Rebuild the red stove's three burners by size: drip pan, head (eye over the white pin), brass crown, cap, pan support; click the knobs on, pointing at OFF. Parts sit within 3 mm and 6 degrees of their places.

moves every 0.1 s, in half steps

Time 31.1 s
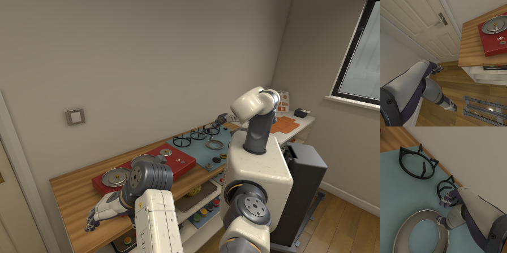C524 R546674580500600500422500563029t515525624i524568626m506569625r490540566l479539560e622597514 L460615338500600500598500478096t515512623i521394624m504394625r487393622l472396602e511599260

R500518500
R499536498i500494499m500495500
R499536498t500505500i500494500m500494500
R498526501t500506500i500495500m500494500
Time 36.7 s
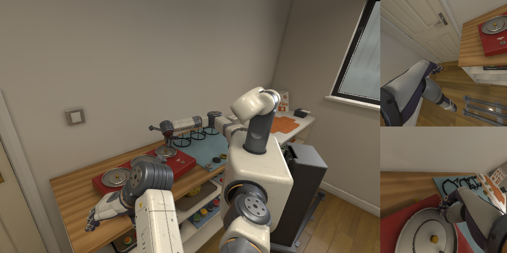C524 R472666527499600506516494599000t514542623i524552625m506553625r490543556l478542551e546614529 L460615338500600500598500478096t515512623i521394624m504394625r487393622l472396602e511599260

Rt502516494i497491496m500492496
R500500500t500499500i500501500m500501500
Rt500497500i500503500m500503500
R501498502t500495499i500505499m500504499
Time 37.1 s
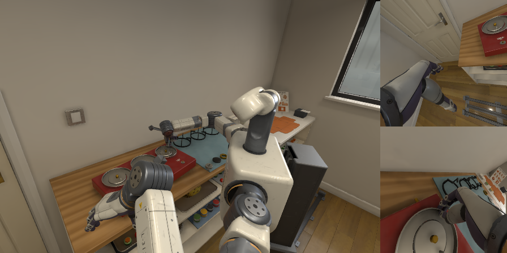C524 R472666527499600506516495599000t514540624i525554626m506555625r490543556l478542551e546614529 L460615338500600500598500478096t515512623i521394624m504394625r487393622l472396602e511599260

R507484502500502500500t501483499i501516499m500517499r500499502l500498504
R519468505500506500500t501470499i499528499m499528500r500498506l500499503e515482506
R547464511500516500500t501465500i499535500m499535500r500499504l501498506
R578474518498526501500t500472501i499527501m500526501r500499503
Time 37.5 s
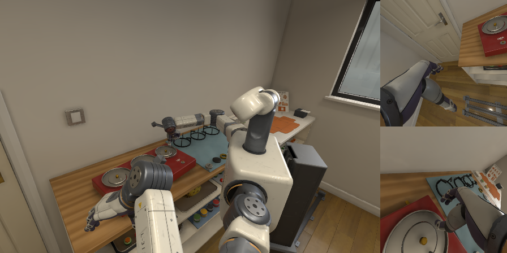C524 R479660529499600506524495597063t515508624i524586625m506586625r490541561l479540555e549611531 L460615338500600500598500478096t515512623i521394624m504394625r487393622l472396602e511599260

R597490523498532501500t500485501r500500502l500500503
R605502527498534501500i500505500l500500502e582478514
R605510527498534501500r500500502l500500502e583478508
R607512525498534501500r500500502e585482504
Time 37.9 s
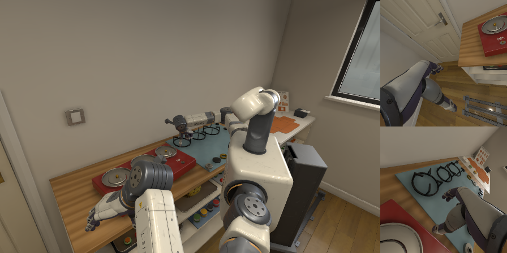C524 R502661534499600505547496588081t515499624i524595626m506595626r490541563l478539558e566608533 L460615338500600500598500478096t515512623i521394624m504394625r487393622l472396602e511599260

R607512525497534500500
R604512525497534500500r500500502l500500501
R607514525497534500500
R604512525498534501500
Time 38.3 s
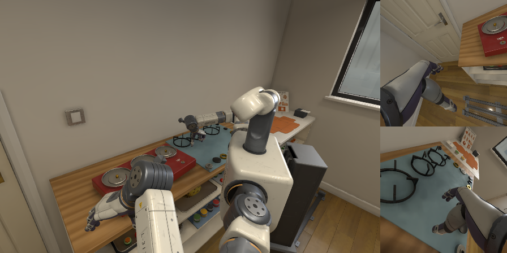C524 R524664539499600503568498574081t515499624i524595625m506595626r490541565l478539559e585605532 L460615338500600500598500478096t515512623i521394624m504394625r487393622l472396602e511599260

R607512525498534501500r500499501
R604512525499534498500
R605512527499534498500
R605512527497534500500e577486465
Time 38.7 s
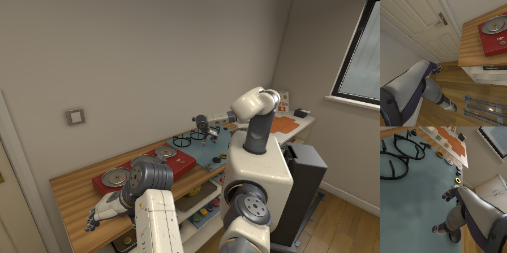C524 R546666544500600503584499555081t515499624i524595625m506595626r490540566l478539560e603601526 L460615338500600500598500478096t515512623i521394624m504394625r487393622l472396602e511599260

R607512525498534501500
R607512525498534501500e563472460
R604512525499534498500
R604512525499534498500
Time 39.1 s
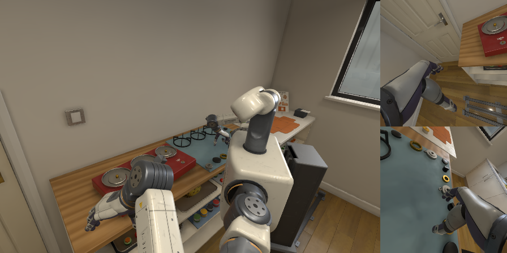C524 R569669549500600501595500532081t515499624i524595625m506595626r490540566l478539560e617595518 L460615338500600500598500478096t515512623i521394624m504394625r487393622l472396602e511599260

R604512525500534500500
R605512527498534501500
R601514525497534500500
R594516522499530498500e529498472
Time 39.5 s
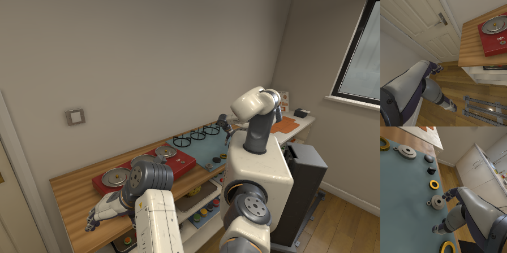C524 R591672554500600500600500507081t515499624i524595625m506595626r490540566l478539560e626592510 L460615338500600500598500478096t515512623i521394624m504394625r487393622l472396602e511599260

R569520517500522500500
R544522511500514500500
R519514505
hold
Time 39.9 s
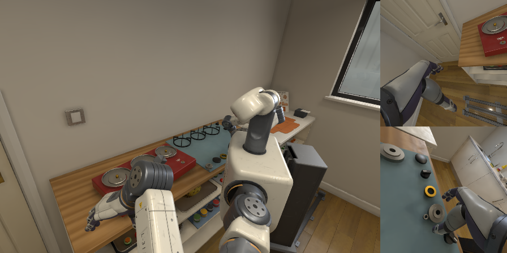C524 R599675556500600500600500499081t515499624i524595625m506595626r490540566l478539560e629592507 L460615338500600500598500478096t515512623i521394624m504394625r487393622l472396602e511599260

hold
hold
R500500500
R500510500t500511500i500488500m500489500
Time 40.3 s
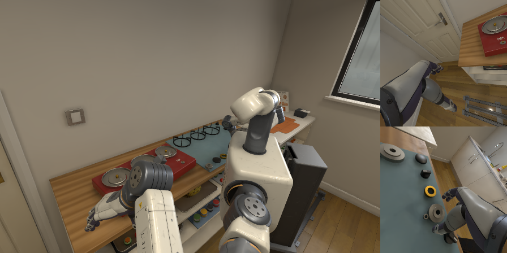C524 R599675556500600500600500499081t515499624i524595625m506595626r490540566l478539560e629592507 L460615338500600500598500478096t515512623i521394624m504394625r487393622l472396602e511599260

R498528501
R498536501t500511500i500489500m500489500
R500532503t500509500
R500520500t500503500i500495500m500494500
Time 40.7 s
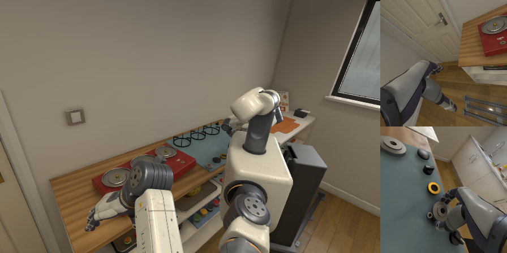C524 R599682557500600500600500499056t515512625i524582626m506583626r490540566l478539560e627594509 L460615338500600500598500478096t515512623i521394624m504394625r487393622l472396602e511599260

R500508500t500503500m500495499
Rt500499500i500499500m500499500
Rt501517498i499493499m500493498r500500499l501500499
Rt503534492i498485498m500485496r500500497l501500497
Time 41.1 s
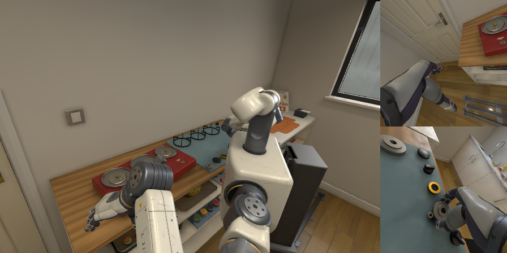C524 R599682557500600500600500499051t515514625i524580625m506580625r490540566l479539559e627594509 L460615338500600500598500478096t515512623i521394624m504394625r487393622l472396602e511599260

Rt504545485i498479495m499479493
Rt503538489i498481497m499481495r500500497
Rt502532492i499482497m500482496r500500497l501500498
Rt501523495i499487498m501486497l501500498
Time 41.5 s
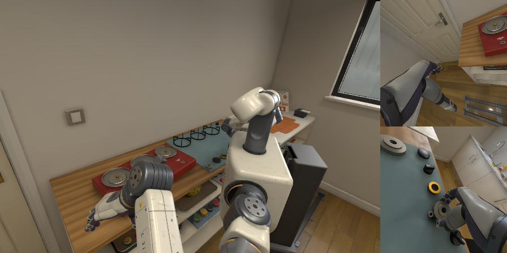C524 R599682557500600500600500499049t515516624i524579625m506580625r491540562l479539556e627594509 L460615338500600500598500478096t515512623i521394624m504394625r487393622l472396602e511599260

Rt500514498i499491499m501490499r500500497l500500498
Rt499505500i499496500m500495500r500500497l500500498
Rt499500500i499499500m500498500l500500498
Rr499502499l500501499
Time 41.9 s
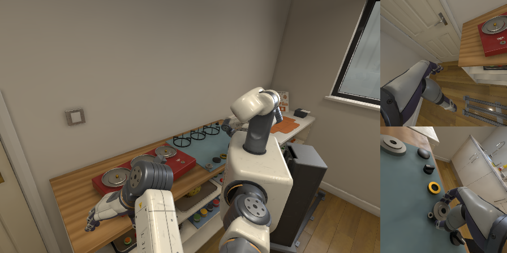C524 R599682557500600500600500499052t515512625i524579625m506580626r491540559l479540553e627594509 L460615338500600500598500478096t515512623i521394624m504394625r487393622l472396602e511599260

R500490500t500503500r499502502l500501501
R499468498t500509499i500497500m500496499r499501503l500500503
R487444493500496500500t501518497i499493499m500492498r500500502l500500502e513488484
R468422485500486500500t502528494i499487498m500487497r500500499l500500499e515486483
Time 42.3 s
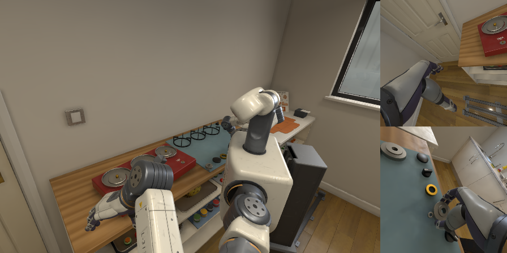C524 R597674556500600500600500501050t515514624i524579625m506580625r490541561l479540556e628592508 L460615338500600500598500478096t515512623i521394624m504394625r487393622l472396602e511599260

R447424475500476500500t502531493i498485497m500485496r500501497e505484491
R431446468500468500500t501525495i499487498m500486497e494478502
R419472465500462500500t501520497i499490499m500489498r500501497l500501498e477474516
R415488463500460500500t501515498i499493499m500491498
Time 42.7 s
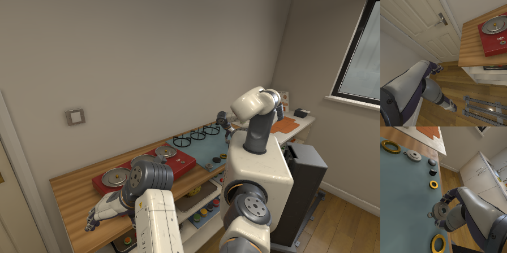C524 R582664549500600500597500526050t515514624i524578625m506580626r490542558l478541553e627588508 L460615338500600500598500478096t515512623i521394624m504394625r487393622l472396602e511599260

R416496462500460500500t501511499i499495500m500493499r500501498l500501498
R416496462500462500500t500509499i499496500m500495499
R416496462500462500500t500507499i499497500m500496499
R416494462500460500500t500506499r500500501l501500501
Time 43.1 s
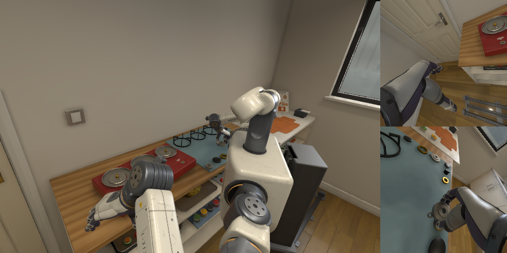C524 R564663541500600501585499552051t515513624i524579626m506580626r490543556l478542551e620588514 L460615338500600500598500478096t515512623i521394624m504394625r487393622l472396602e511599260

R416494462498460501500t500509499m500495499
R417496463498462501500t501514499i499494499m500493499
R419496462500462500500t501520497i499491499m500490498
R421496461500462500500t501521497i499490499r500500499l500500499e448532534
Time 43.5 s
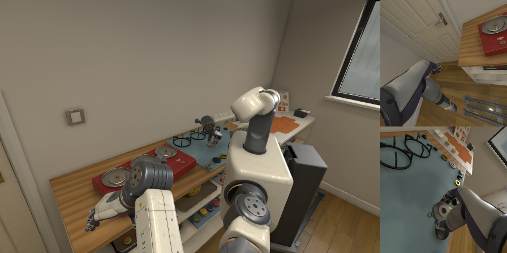C524 R546662533500600500567500574050t515514624i524579625m506580626r490542558l479542552e610592522 L460615338500600500598500478096t515512623i521394624m504394625r487393622l472396602e511599260

R419496459500462500500t501519497i499491499
R417494459500460500500t501516498i499492499m500491498r500501498
R419494459500460500500t500513498i499494499m500493498l500500499
R421496458498460501500t500512499i500495499m500493499
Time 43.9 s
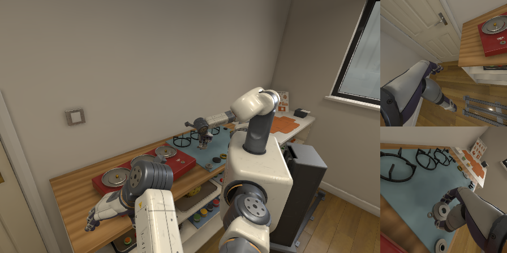C524 R529661524500600500543499590050t515514624i524578625m506579625r490543556l478542551e596599529 L460615338500600500598500478096t515512623i521394624m504394625r487393622l472396602e511599260

R421496455498462501500t500511499m500494499
R421494455500462500500
R421494455500460500500t501513499
R423496457500462500500m500493499
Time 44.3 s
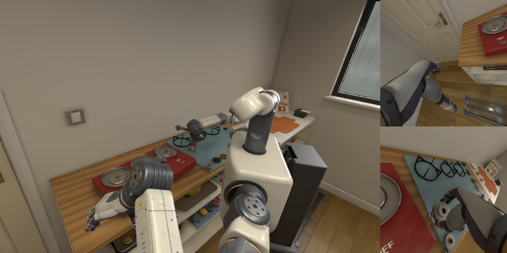C524 R512660515501600500515500599051t515513624i524579625m506580626r490543556l478542551e581606532 L460615338500600500598500478096t515512623i521394624m504394625r487393622l472396602e511599260

R424496455500462503500e430522505
R426494454500460503500e430516499
R426494454500460500500e433516499
R426496451500462500500e431514496
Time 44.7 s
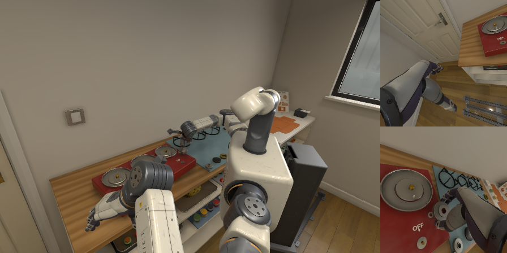C524 R496659505500600500487500599051t515514625i524579625m506580626r490543556l478542551e565611533 L460615338500600500598500478096t515512623i521394624m504394625r487393622l472396602e511599260

R426496451500462500500e433514492
R426494451500460500500t500511499i499495500m500494499
R428494450500460500500
R429494452500462503500
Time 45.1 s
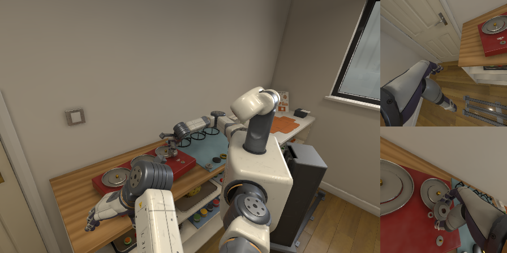C524 R481658495501600501459500591051t515514625i524579626m506580626r490543556l478542551e551614531 L460615338500600500598500478096t515512623i521394624m504394625r487393622l472396602e511599260

R430494450498462501500
R431494448498460501500
R431496448500462500500
R431496448501462502500e450502481
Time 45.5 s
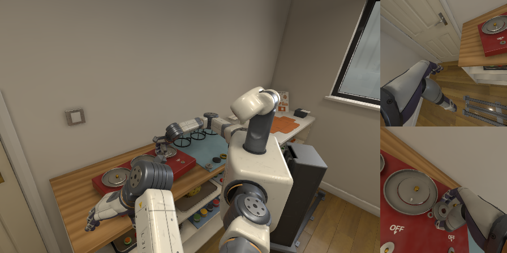C524 R466657484501600500435500576051t515514625i524579626m506580626r490543556l478542551e539616527 L460615338500600500598500478096t515512623i521394624m504394625r487393622l472396602e511599260

R429494446500460503500e449496477
R432494446498460501500t500510499
R434494445498462501500
R434494445500462500500
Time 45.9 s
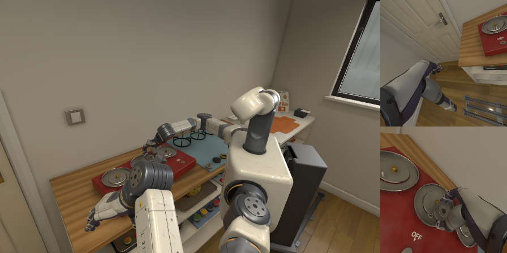C524 R451656473500600500416500554051t515513625i524579626m506580626r490543556l478542551e529616522 L460615338500600500598500478096t515512623i521394624m504394625r487393622l472396602e511599260

R433494444500460500500
R434494445498462501500
R435494444498462501500
R435494444500462503500
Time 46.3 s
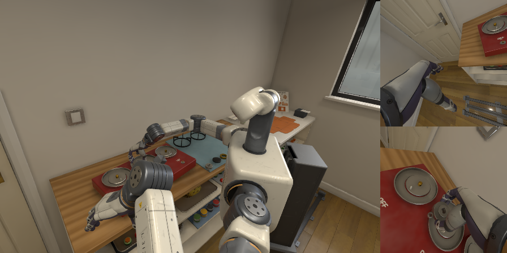C524 R437655461501600500404501528051t515513625i524579626m506580626r490543556l478542551e518616516 L460615338500600500598500478096t515512623i521394624m504394625r487393622l472396602e511599260

R434494445500462503500
R434496445498462501500
R438496447500462500500
R444498452500466500500
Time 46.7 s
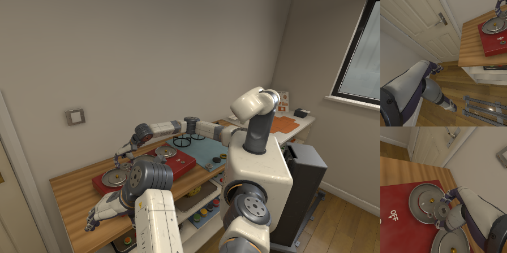C524 R423654449501600501400501500051t515513625i524579626m506580626r490543556l478542551e509617507 L460615338500600500598500478096t515512623i521394624m504394625r487393622l472396602e511599260

R452500459498472501500
R461504467498478501500
R474510480498484501500
R488516491
